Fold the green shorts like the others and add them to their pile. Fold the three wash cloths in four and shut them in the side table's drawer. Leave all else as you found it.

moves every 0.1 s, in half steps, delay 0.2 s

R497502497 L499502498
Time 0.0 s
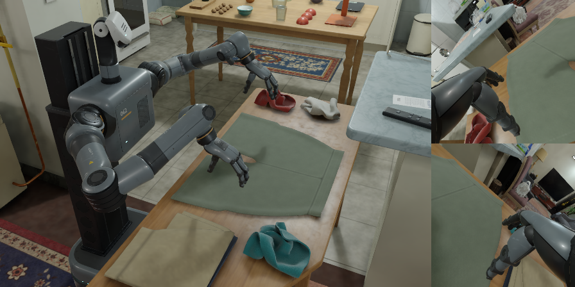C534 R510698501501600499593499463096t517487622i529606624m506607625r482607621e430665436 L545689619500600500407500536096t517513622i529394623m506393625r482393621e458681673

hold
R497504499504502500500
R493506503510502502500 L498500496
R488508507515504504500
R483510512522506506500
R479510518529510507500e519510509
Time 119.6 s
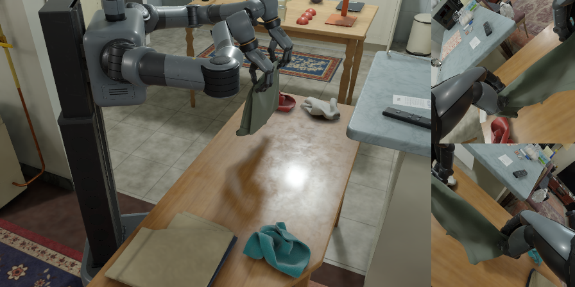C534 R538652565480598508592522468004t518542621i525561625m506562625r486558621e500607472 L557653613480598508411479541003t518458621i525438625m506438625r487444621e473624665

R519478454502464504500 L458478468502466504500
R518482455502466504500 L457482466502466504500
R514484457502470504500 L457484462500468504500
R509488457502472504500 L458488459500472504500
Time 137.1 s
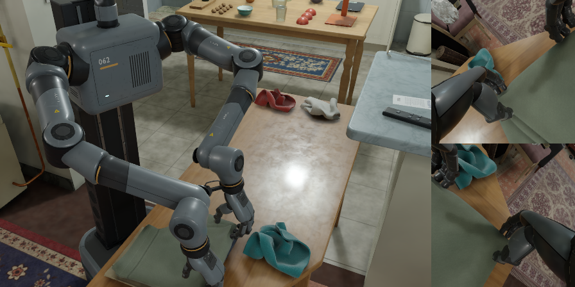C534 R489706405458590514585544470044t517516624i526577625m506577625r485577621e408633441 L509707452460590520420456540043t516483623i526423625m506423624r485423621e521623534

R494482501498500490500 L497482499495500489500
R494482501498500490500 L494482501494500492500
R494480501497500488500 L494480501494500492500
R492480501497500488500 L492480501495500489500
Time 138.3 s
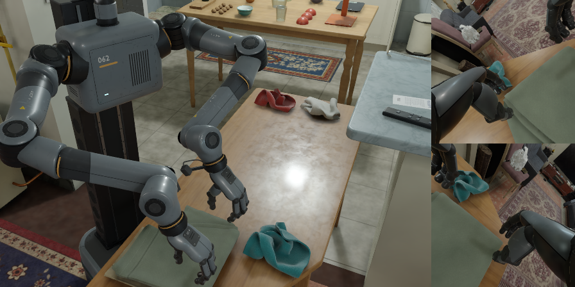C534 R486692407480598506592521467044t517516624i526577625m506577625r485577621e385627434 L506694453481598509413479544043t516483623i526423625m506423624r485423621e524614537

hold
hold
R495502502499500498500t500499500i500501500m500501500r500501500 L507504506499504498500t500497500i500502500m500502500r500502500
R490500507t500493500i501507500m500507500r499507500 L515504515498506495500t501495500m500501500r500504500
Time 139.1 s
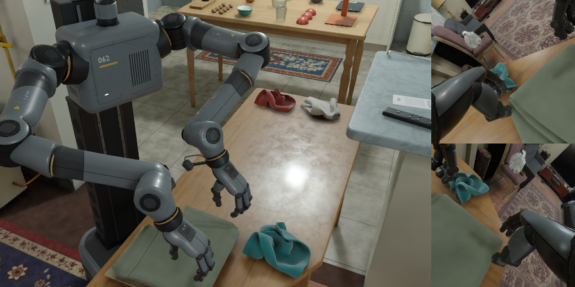C534 R484691409483598506593518467056t517510624i527583625m506583625r484584621e381627434 L510693458486599508415484549031t517474622i526428624m506425624r485427621e527613541

R481494517499498494500 L535510530490516487500t500505501m500502500e530490579
R482494519499498494500 L534512527493516488500e524490575
R479496518499498494500 L531512521493516488500e521494567
R480494515498498495500 L529514516493516488500
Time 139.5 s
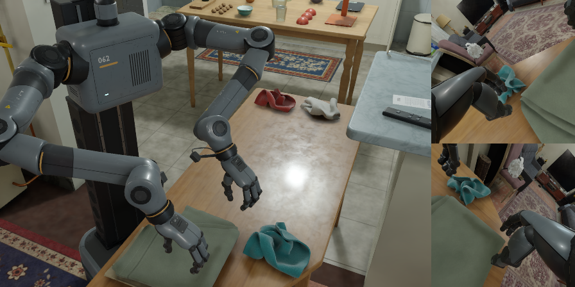C534 R481689413487599504594513468060t517508624i527585625m506585625r484585621e374626434 L518695465496600502420496560034t517478624i526427625m506427625r485427621e532612552

R481494517499498494500 L530516509491516489500
R480496520499498494500 L531522506489514490500
R482494519499500494500 L529526502490514491500
R481494517499500494500 L529532501490514491500
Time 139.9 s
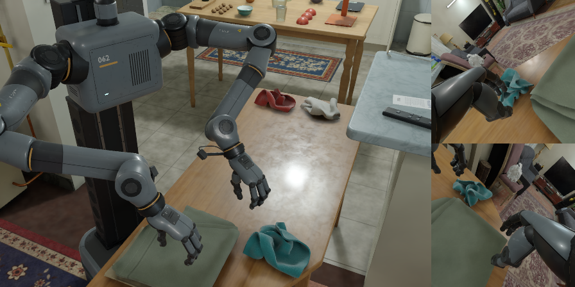C534 R477687417492600502595509469060t517508624i527585625m506585625r484585621e367625435 L525698468505600496428506569036t517480624i526427625m506427625r485427621e534613559

R481494517499498494500 L530538498488514492500
R481496517499498494500 L530542498488514492500
R483496516500498496500 L529544496490512491500
R485496515500498496500 L524540494490510491500e501524532
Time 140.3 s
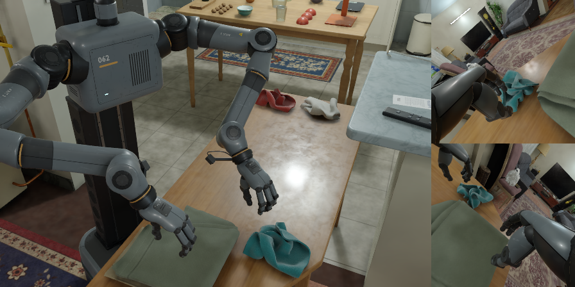C534 R473685421497600501595503470060t517508624i527585625m506585625r484585621e359623436 L533705468511598486438518576036t517480624i526427625m506427625r485427621e535619566

R487496510 L519534494491510495500
R490498507499498498500 L513526494494508496500
R493500503 L507514495
hold
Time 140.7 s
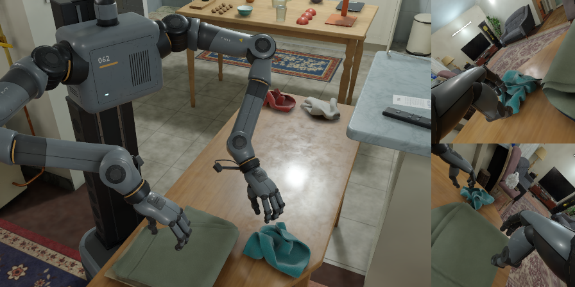C534 R471684424499600500596501471060t517508624i527585625m506585625r484585621e356622437 L537712468514597480444524579036t517480624i526427625m506427625r485427621e534623567

R497504499502500499500
hold
hold
R498502496500500500500
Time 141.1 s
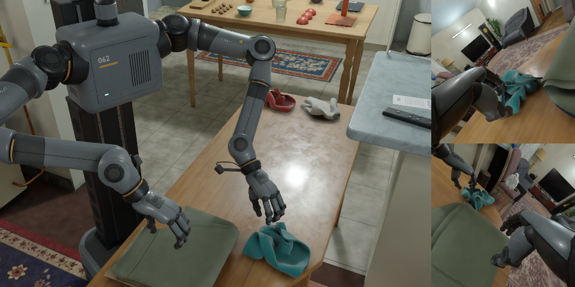C534 R471684424500600500596500471060t517508624i527585625m506585625r484585621e355622438 L538713468515597479445525579036t517480624i526427625m506427625r485427621e534625568

hold
L497500497
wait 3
L498504496t500497500i500502500m500501500r500503500
L500508496503498501500t501488498i499507498m500503499
R497504499 L502512495506496504500t500497500i500503500m500501500
L503516492507496506500t501488497i499507498m500504499
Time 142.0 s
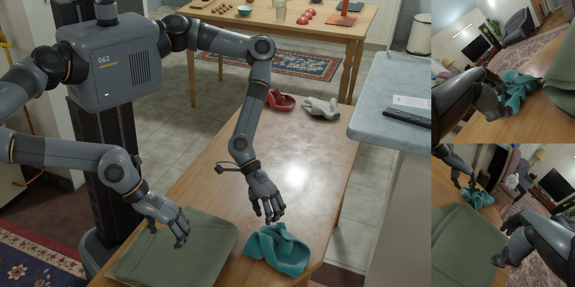C534 R471684424500600500596500471060t517508624i527585625m506585625r484585621e355622438 L538713467515597480444525579034t517478624i526428625m506427624r485428621e534625567

L501520493507496506500t499504501i500498501m500501501
L502524495507496506500
L502526495507496506500
L500526496506496504500
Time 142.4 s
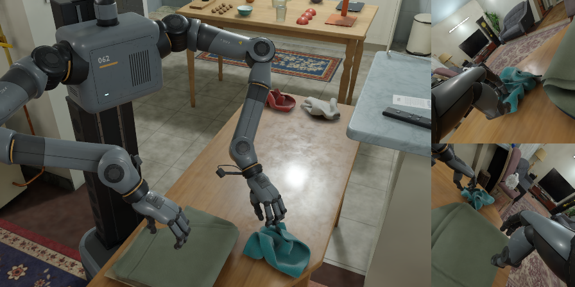C534 R471684424500600500596500471060t517508624i527585625m506585625r484585621e355622438 L539716467512598484441520579021t518470622i525434624m506431624r485430621e534625565

L498526496
L499526498503498501500
L499522498e500506511
L497516497500500500500
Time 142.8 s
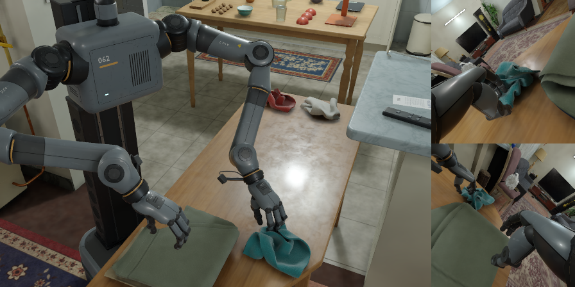C534 R471684424500600500596500471060t517508624i527585625m506585625r484585621e355622438 L539722466509599488439515578029t517476624i526430625m506430625r485430621e532628562

L499508498
hold
L499504498
hold
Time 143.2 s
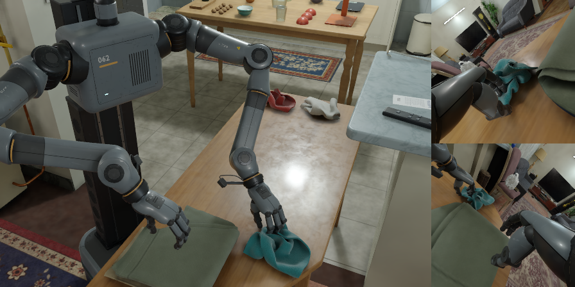C534 R471684424500600500596500471060t517508624i527585625m506585625r484585621e355622438 L539725466509599489439514578029t517476624i526430625m506430625r485430621e532629560

hold
hold
hold
Lt501501500r500500501
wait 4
L499506498i500500499
Lr500500499
L499504498
hold
hold
L498504496i500499501m500501500r500502500
L500504496499500498500t500492499i500502500m500503499r500505500
L502504495497500497500t501484496i500506499m500505498
L501504493497500497500t502473491i499513496m500508497r500504500
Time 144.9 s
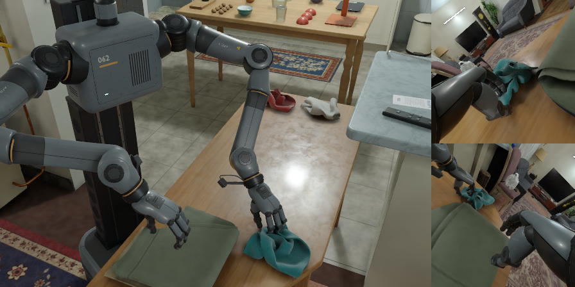C534 R471684424500600500596500471060t517508624i527585625m506585625r484585621e355622438 L539725466509599489439514578030t517477624i526430624m506430625r485431621e532629560

L499504494497500497500t503471488i499516495m500510497r500503500
L500504496497500497500t502479491i499513496r500503500
L500504496496500495500t502486494i499511497m500507498r500503500
L502504495494500496500t502485494m500507498r500503500
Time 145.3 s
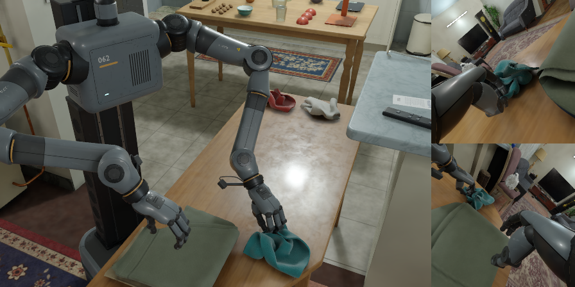C534 R471684424500600500596500471060t517508624i527585625m506585625r484585621e355622438 L540725465511598486439517577002t518456618i525438622m506437623r486436621e532630561

L502504495494500496500t502484493i499513496m500508498r500503500
L500504496493500494500t502483493i499514496m500508498r500503501
L499504494490500493500t502483492i499515495m500509497r500503501
L501504493488500492500t502482491m500509497
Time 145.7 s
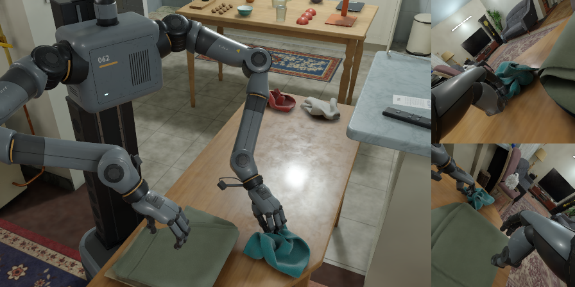C534 R471684424500600500596500471060t517508624i527585625m506585625r484585621e355622438 L540725465514597482440523577000t518456619i525438623m506439623r486440620e531633562

L500504496490500493500t502481491i499516495m500509497r500502500
Lm500509497
Li499516494r500502500
Lt503479490i499517493m500510496r500502500
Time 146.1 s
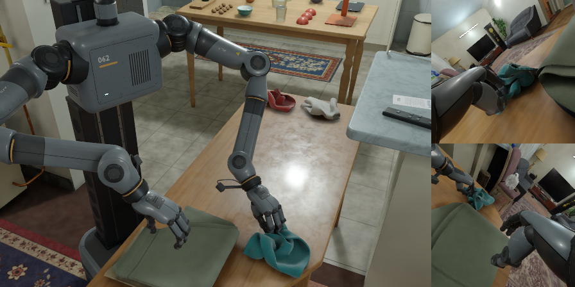C534 R471684424500600500596500471060t517508624i527585625m506585625r484585621e355622438 L541725464519595476441531575000t518456620i525439624m506440624r487443621e530636564

L500504496r500502500
Lm500510496
hold
Lt503478489i499518493r500501500
hold
Lm500511495
L499504498r500501500
L498498501
L495490504
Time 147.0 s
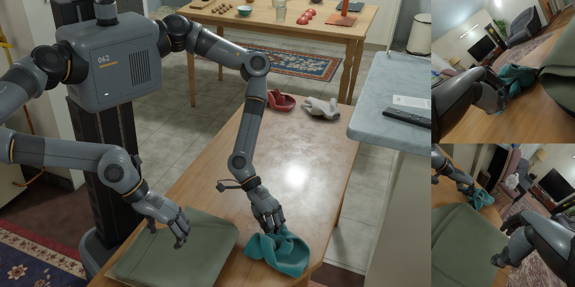C534 R471684424500600500596500471060t517508624i527585625m506585625r484585621e355622438 L541725464519595476441531575000t518456620i525439624m506441624r487445621e530637563

L492482508
L491474508
L491470510
L491470510r500501500
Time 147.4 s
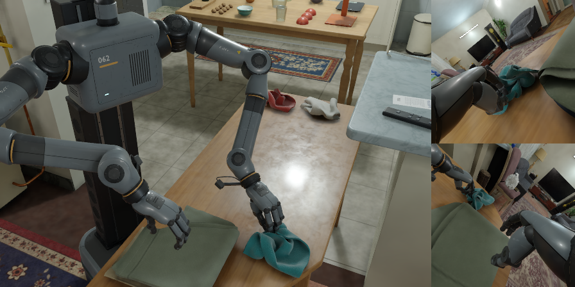C534 R471684424500600500596500471060t517508624i527585625m506585625r484585621e355622438 L540722466519595476441531575000t518456620i525439624m506441624r487446621e531635565

L491472510
L492476508
L493484503
L496494500e506482519
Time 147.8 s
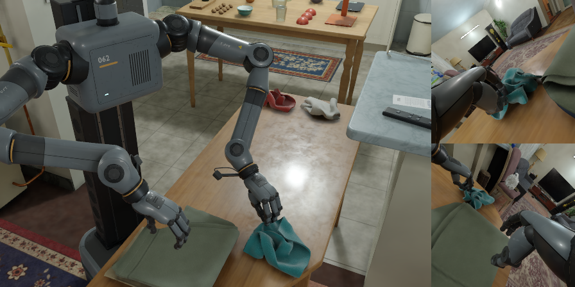C534 R471684424500600500596500471060t517508624i527585625m506585625r484585621e355622438 L538716468519595476441531575000t518456620i525439624m506441624r487446621e533631569

Le504490520
hold
L499502498
hold
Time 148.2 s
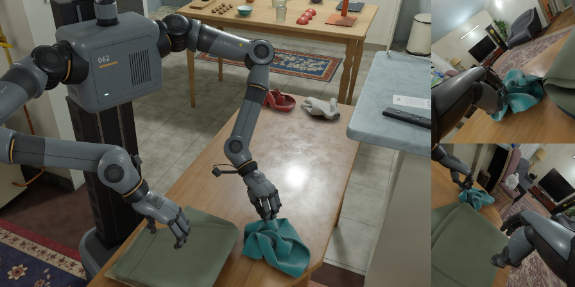C534 R471684424500600500596500471060t517508624i527585625m506585625r484585621e355622438 L538714469519595476441531575000t518456620i525439624m506441624r487447621e533629569

hold
L497500499
L501490502501500502500
L502476505503500501500
L504462509503500503500
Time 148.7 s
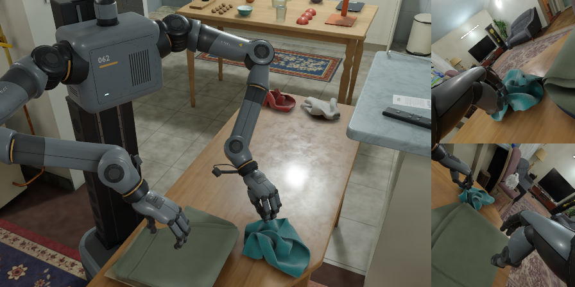C534 R471684424500600500596500471060t517508624i527585625m506585625r484585621e355622438 L538714469519595476441531575000t518456620i525439624m506441624r487447621e533629570

L506452515506500504500
L507444516506500504500e510440548
L508438518506500504500
L508438518507500506500
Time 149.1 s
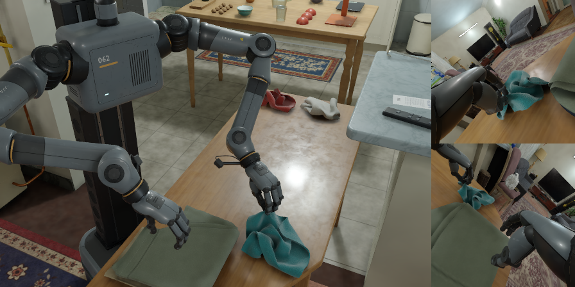C534 R471684424500600500596500471060t517508624i527585625m506585625r484585621e355622438 L539705472517596479441527576000t518456620i525439624m506441624r487447621e535620574

L508438518507500506500
L508436518507500506500
L508436518507500506500
L507438516506500504500
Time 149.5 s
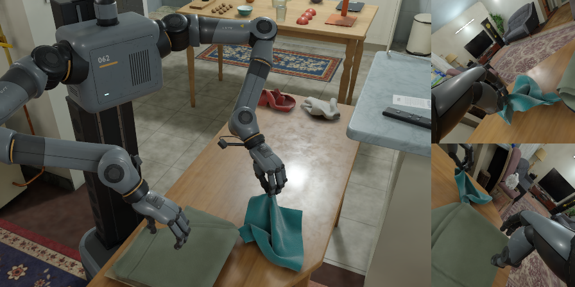C534 R471684424500600500596500471060t517508624i527585625m506585625r484585621e355622438 L541691477513598483440521577000t518456620i525439624m506442624r487447621e536609581

L506438519505502502500e486448554
L504438520505504502500
L501436522505504502500
L498438520505504502500
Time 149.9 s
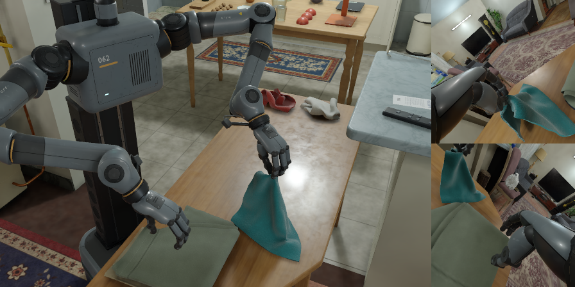C534 R471684424500600500596500471060t517508624i527585625m506585625r484585621e355622438 L543679481510599487440517578000t518456620i525439624m506442624r487447621e535601586

L496438521505504502500
L494438522504506505500
L494440522504506505500
L494444520505504502500
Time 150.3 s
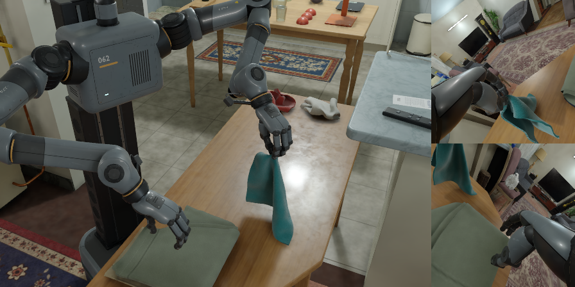C534 R471684424500600500596500471060t517508624i527585625m506585625r484585621e355622438 L543665486508599489442513580000t518456620i525439624m506442624r487447621e532593594

L493452518505502502500
L493460514503502501500
L493472510503504501500
L495486504
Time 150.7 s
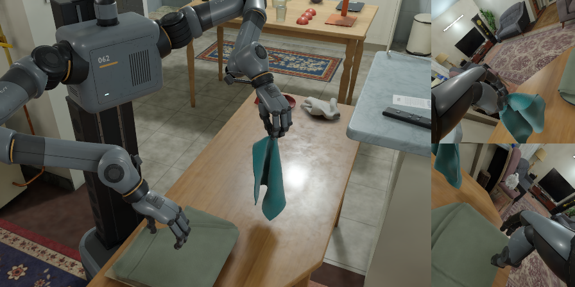C534 R471684424500600500596500471060t517508624i527585625m506585625r484585621e355622438 L542653491505599492444510582000t518456620i525439624m506442624r487447621e528588601

hold
hold
hold
hold
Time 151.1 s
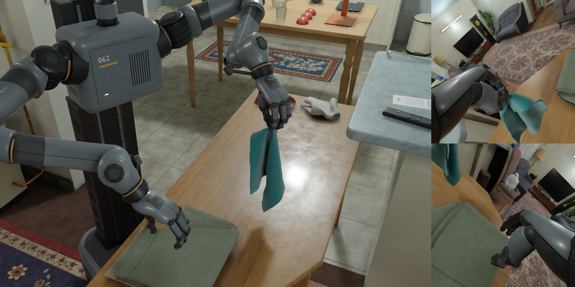C534 R471684424500600500596500471060t517508624i527585625m506585625r484585621e355622438 L541648493505600492446509583000t518456620i525439624m506442624r487447621e526587604

hold
L497504497
hold
hold
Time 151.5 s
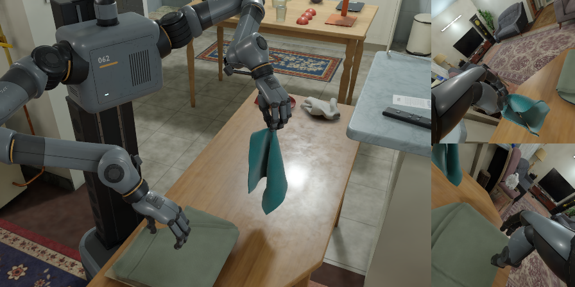C534 R471684424500600500596500471060t517508624i527585625m506585625r484585621e355622438 L541648493505600492446509583000t518456620i525439624m506442624r487447621e526587604

L497504497
hold
hold
hold
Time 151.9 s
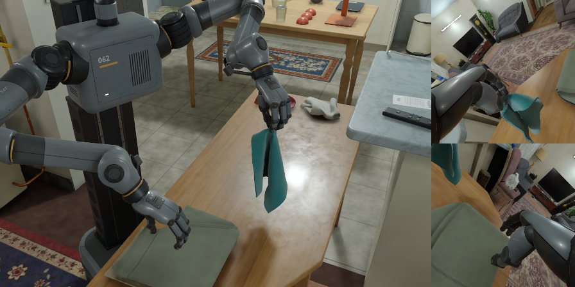C534 R471684424500600500596500471060t517508624i527585625m506585625r484585621e355622438 L541649493505600492445509583000t518456620i525439624m506442624r487447621e527587603

hold
hold
hold
hold
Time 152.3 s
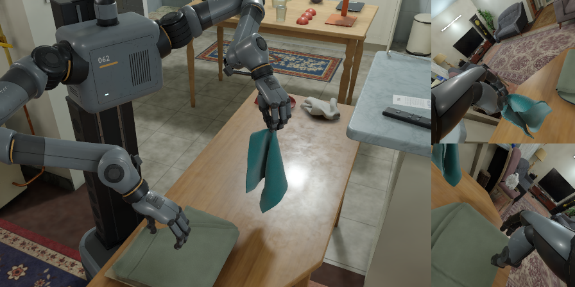C534 R471684424500600500596500471060t517508624i527585625m506585625r484585621e355622438 L541649493505600492446509583000t518456620i525439624m506442624r487447621e527587603

hold
hold
hold
hold
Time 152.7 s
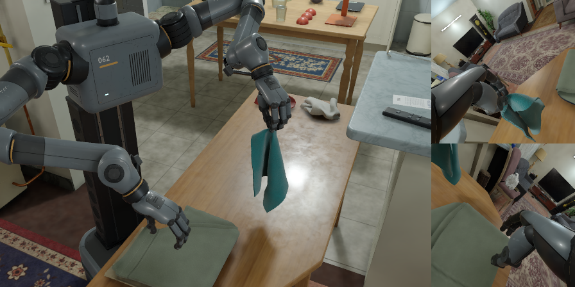C534 R471684424500600500596500471060t517508624i527585625m506585625r484585621e355622438 L541649493505600492446509583000t518456620i525439624m506442624r487447621e527587603

hold
hold
hold
hold
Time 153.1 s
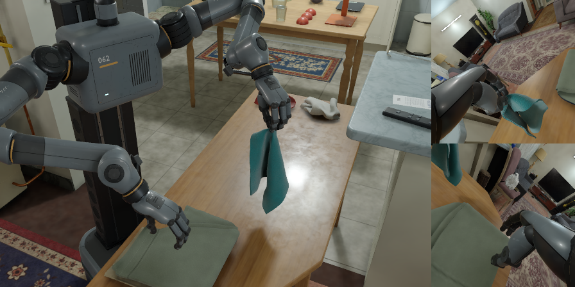C534 R471684424500600500596500471060t517508624i527585625m506585625r484585621e355622438 L541649493505600492445509583000t518456620i525439624m506442624r487447621e527587603

hold
hold
hold
hold
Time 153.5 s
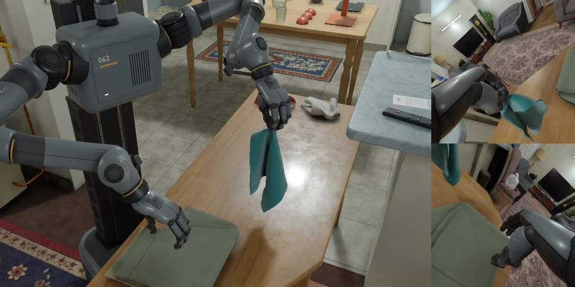C534 R471684424500600500596500471060t517508624i527585625m506585625r484585621e355622438 L541649493505600492445509583000t518456620i525439624m506442624r487447621e527587603

hold
hold
hold
hold
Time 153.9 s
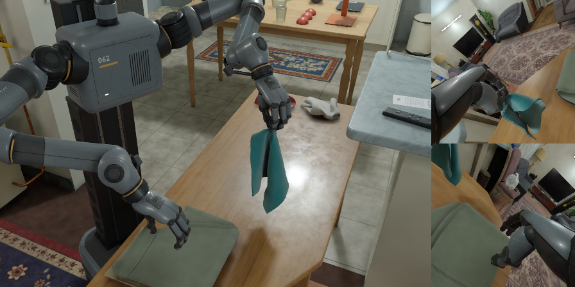C534 R471684424500600500596500471060t517508624i527585625m506585625r484585621e355622438 L541649493505600492445509583000t518456620i525439624m506442624r487447621e527587603

hold
hold
hold
hold
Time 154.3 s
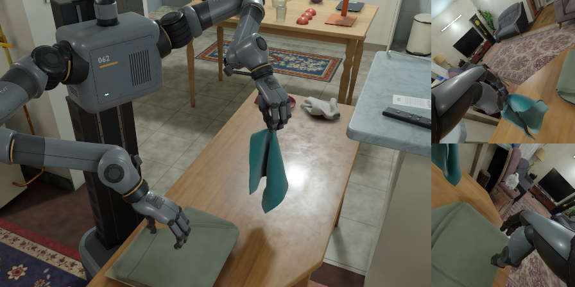C534 R471684424500600500596500471060t517508624i527585625m506585625r484585621e355622438 L541649493505600492445509583000t518456620i525439624m506442624r487447621e527587603

hold
hold
hold
hold
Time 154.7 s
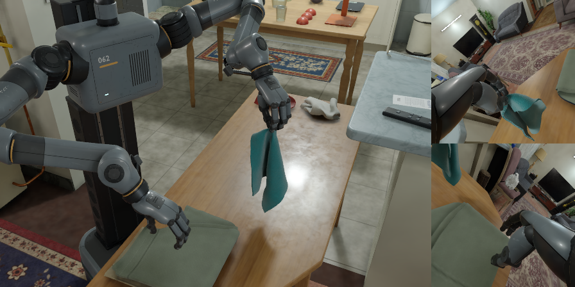C534 R471684424500600500596500471060t517508624i527585625m506585625r484585621e355622438 L541649493505600492445509583000t518456620i525439624m506442624r487447621e527587603

hold
hold
hold
hold
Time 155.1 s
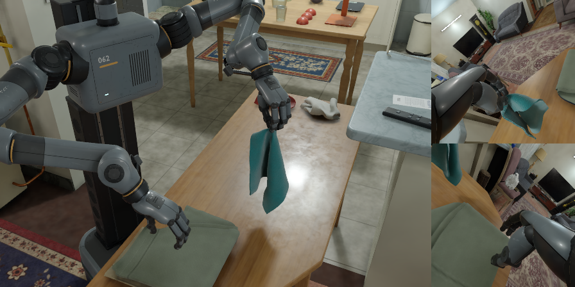C534 R471684424500600500596500471060t517508624i527585625m506585625r484585621e355622438 L541649493505600492445509583000t518456620i525439624m506442624r487447621e527587603

hold
hold
hold
hold
